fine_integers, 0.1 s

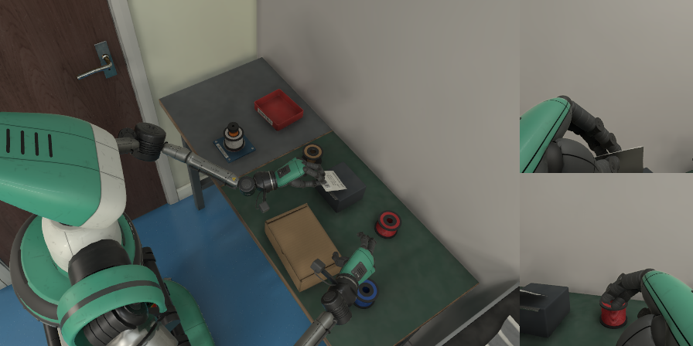R 632 -217 136, 29 69 -66, 92 -1 40, 69, tips 15 5 124, 24 89 125, 6 89 125, -10 40 66, -22 39 60. L 676 4 140, 79 -37 -49, -54 -6 -84, 0, tips 15 -41 123, 23 -52 125, 6 -55 124, -10 -41 56, -22 -41 51. Base. Camera 154 -591 1235, 28 52 -81, 89 -46 1
63189,-21663,13635,-17242,-20258,-11428,6899,1469,487,12390,2371,8887,12513,629,8885,12509,-1000,4044,6587,-2157,3879,5991,67646,356,13974,-15593,18187,-12837,0,1520,-4129,12338,2317,-5184,12519,601,-5452,12410,-1002,-4145,5628,-2165,-4123,5094,0,0,0

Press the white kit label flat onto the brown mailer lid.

63185,-21670,13655,-17246,-20266,-11425,6861,1425,510,12391,2370,8897,12545,625,8903,12511,-1003,4046,6560,-2138,3878,5999,66253,-209,17245,-15481,18138,-12989,0,1635,-4687,12141,2195,-4689,12326,590,-5243,12307,-1021,-4163,5628,-2121,-4118,5079,11,-10,-2
